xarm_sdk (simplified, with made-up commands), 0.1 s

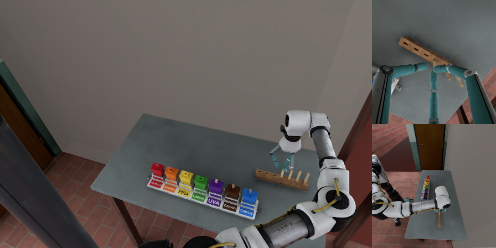R 505 -609 122, 1 0 -100, -42 -91 0, 9, tips 0 -22 200, 5 3 199, -5 2 199. Base. Camera -189 -214 1131, 71 2 -70, -6 -99 -8
arm.set_servo_cartesian([505.2, -609.0, 122.1, -179.9, -0.3, -24.7])
arm.set_gripper_position(44)
arm.move_thumb(0.0, -21.5, 199.6)
arm.move_index(5.2, 2.8, 199.0)
arm.move_middle(-4.9, 2.5, 198.8)
base.move(0.0, 0.0, 0.0)

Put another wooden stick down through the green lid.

arm.set_servo_cartesian([505.9, -607.9, 143.1, -179.9, -0.3, -24.7])
arm.set_gripper_position(56)
arm.move_thumb(0.0, -21.6, 199.6)
arm.move_index(-6.9, 2.1, 194.9)
arm.move_middle(7.0, 1.4, 194.7)
base.move(0.0, -0.1, 0.0)
